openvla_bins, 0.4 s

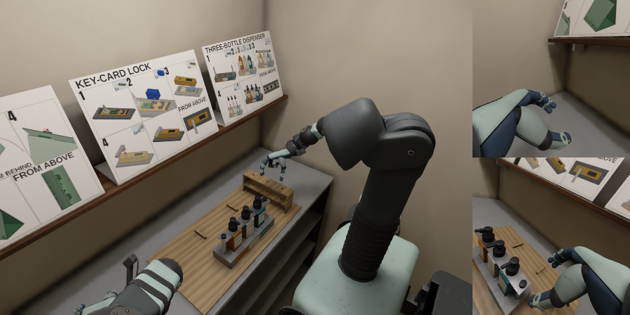R 135 67 1032, -19 96 21, -90 -26 34, 62, tips 12 2 105, 20 77 106, 6 77 106, -8 34 55. L -328 340 642, -46 19 87, 79 -36 50, 47, tips 12 -9 104, 20 -69 105, 6 -69 105, -8 -34 55. Base. Camera 866, -1 -83 -56

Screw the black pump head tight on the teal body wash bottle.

148 111 145 83 133 153 222 128 128 128 128 128 128 128 128 128 128 128 128 128 128 128 128 128 128 150 128 128 128 128 128 128 128 128 128 128 128 128 128 128 128
